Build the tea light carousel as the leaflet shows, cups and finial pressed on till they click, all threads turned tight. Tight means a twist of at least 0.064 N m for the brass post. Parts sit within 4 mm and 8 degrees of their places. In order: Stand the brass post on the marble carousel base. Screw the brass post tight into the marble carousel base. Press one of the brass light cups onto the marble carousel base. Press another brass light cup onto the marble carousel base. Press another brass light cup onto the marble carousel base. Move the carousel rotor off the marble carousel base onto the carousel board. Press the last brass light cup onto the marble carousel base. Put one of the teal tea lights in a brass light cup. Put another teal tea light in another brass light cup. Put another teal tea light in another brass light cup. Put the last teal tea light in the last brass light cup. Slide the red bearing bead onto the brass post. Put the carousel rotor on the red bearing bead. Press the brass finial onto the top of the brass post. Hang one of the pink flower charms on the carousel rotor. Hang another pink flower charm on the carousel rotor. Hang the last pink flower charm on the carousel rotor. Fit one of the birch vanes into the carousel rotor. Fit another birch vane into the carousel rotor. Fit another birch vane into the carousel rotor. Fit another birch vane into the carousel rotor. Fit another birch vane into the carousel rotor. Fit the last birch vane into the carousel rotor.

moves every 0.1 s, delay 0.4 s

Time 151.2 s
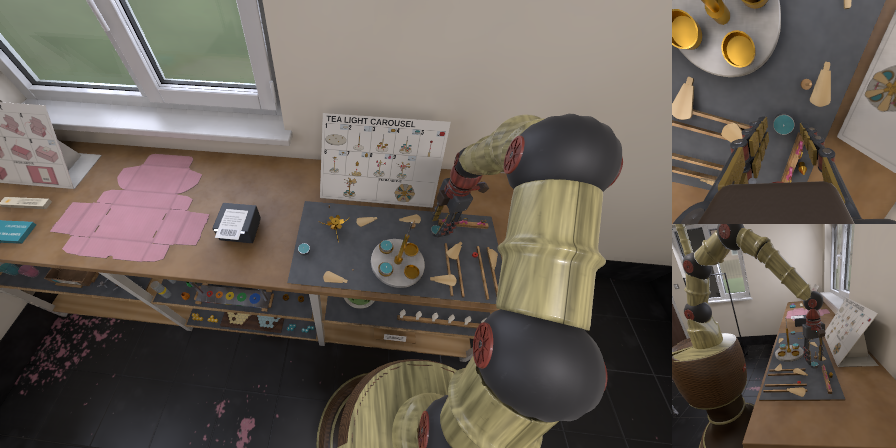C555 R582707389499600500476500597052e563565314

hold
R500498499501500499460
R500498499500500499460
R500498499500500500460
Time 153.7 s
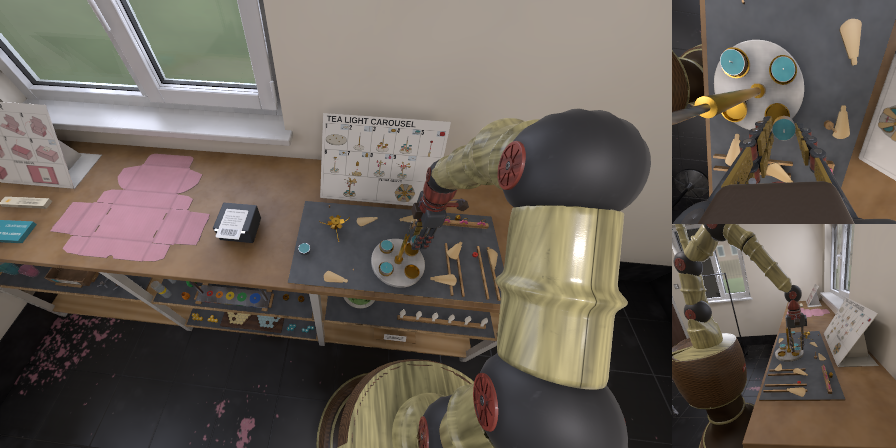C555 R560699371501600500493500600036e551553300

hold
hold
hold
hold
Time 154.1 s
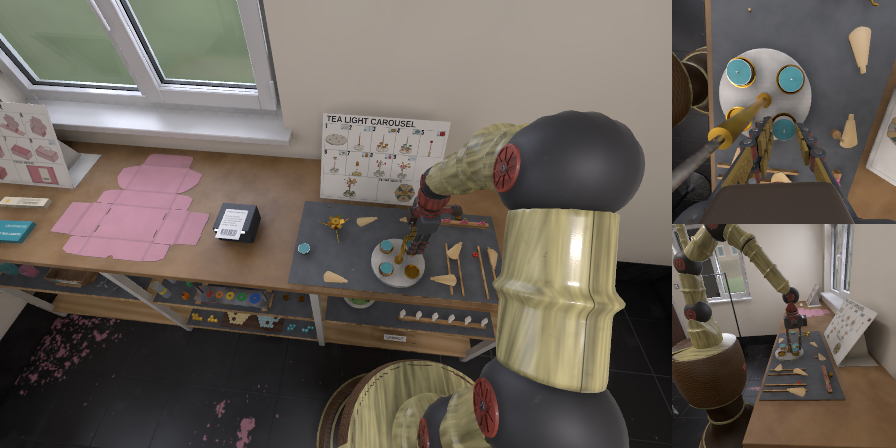C555 R557701368500600500493500600036e550553299

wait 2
R501499500
R502501500
R502503500
R502504499
R501504499
R500504499
R500504499
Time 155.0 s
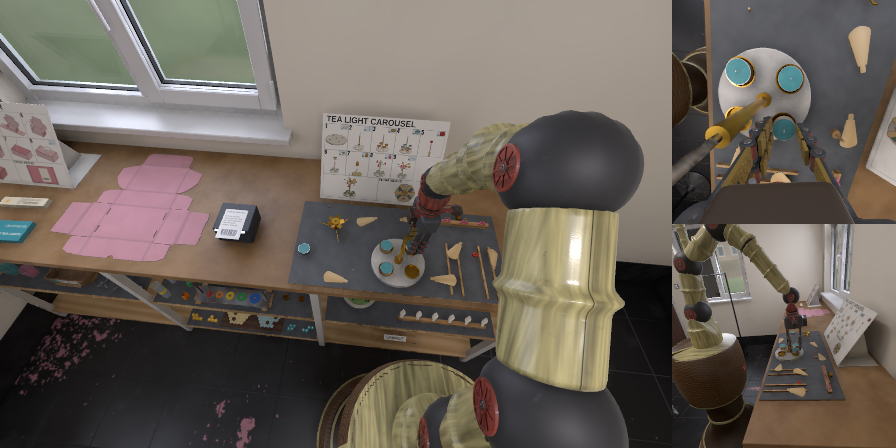C555 R557702369500600500493500600036e550554299

R500504499
R501503499
R501499499
hold
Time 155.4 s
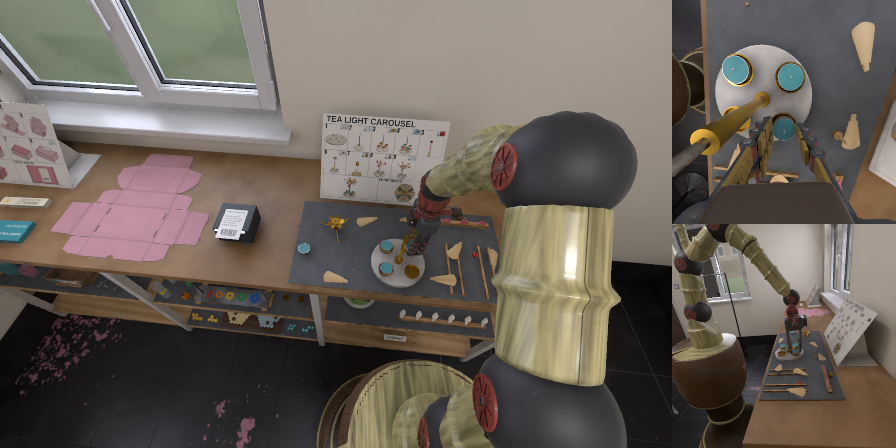C555 R557704369500600500493500600036e550555301

hold
hold
hold
hold
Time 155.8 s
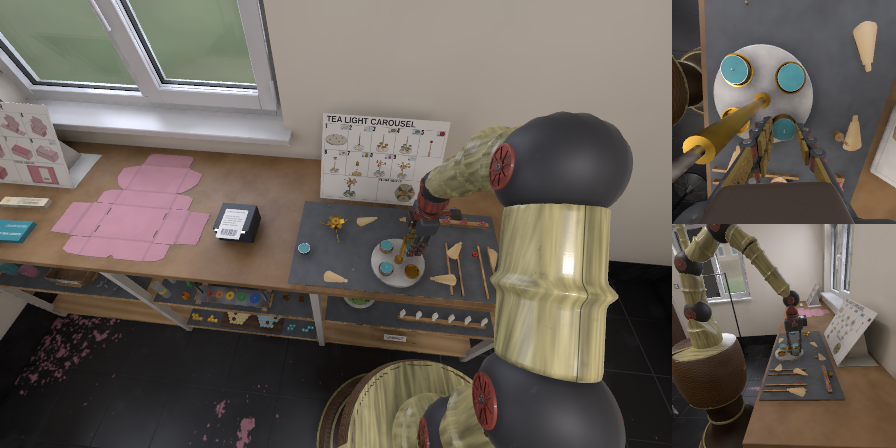C555 R557705369500600500493500600036e551555302

R501499500500500500512
hold
hold
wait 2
R500498498
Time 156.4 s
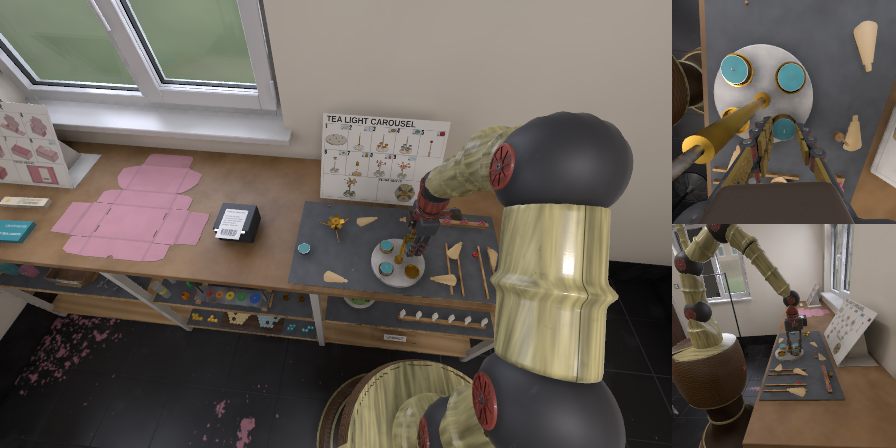C555 R557705369500600500493500600036e551555302

hold
R501492499
R502484500
R512475504
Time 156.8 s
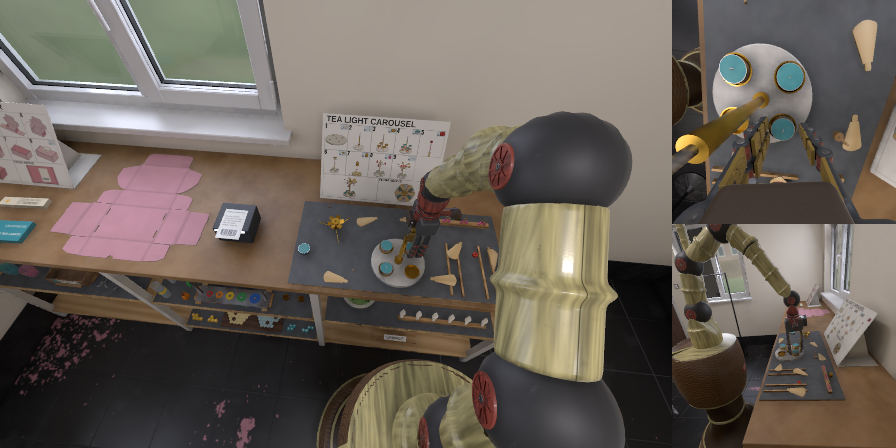C555 R558705369500600500493500600048e551555301

R526471507500501500500
R535477492500502500500
R535490466500504500500
R522500443500505500500
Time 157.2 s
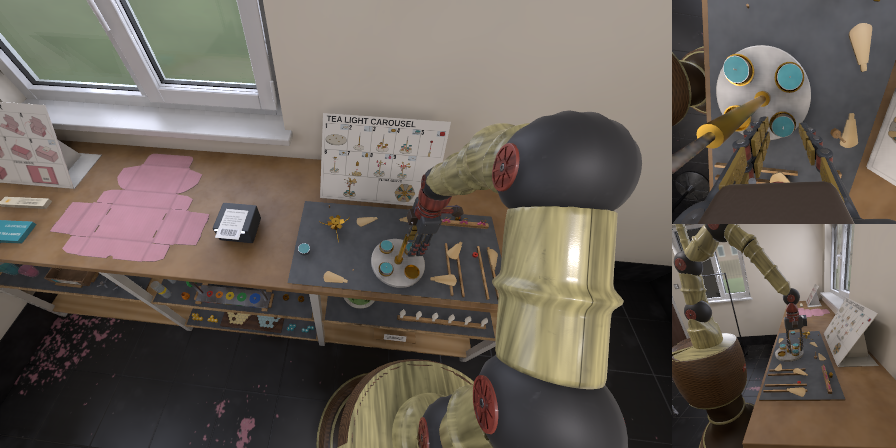C555 R558701369500600500493500600048e551554300

R507502435500505500500
R486503437500505499500
R468504444499505499500
R452504457499505500500
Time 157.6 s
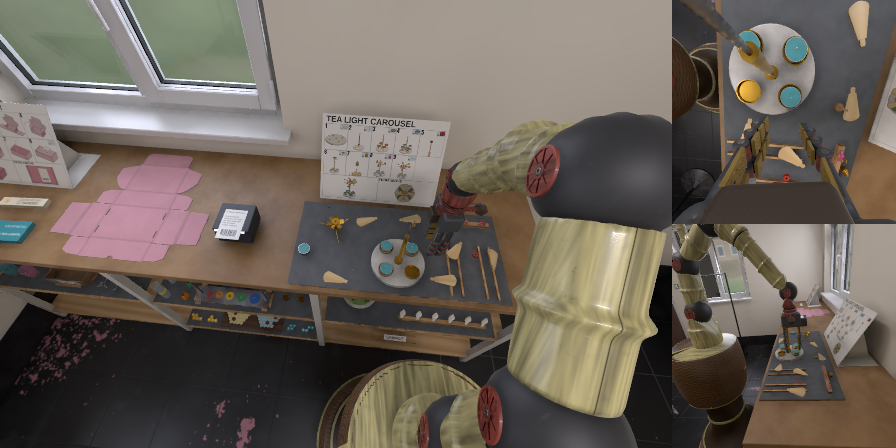C555 R570695362500600500497500600048e554550292

R443503468499504500500
R437503483499504500500
R434503497499505501500
R434503511499505502500
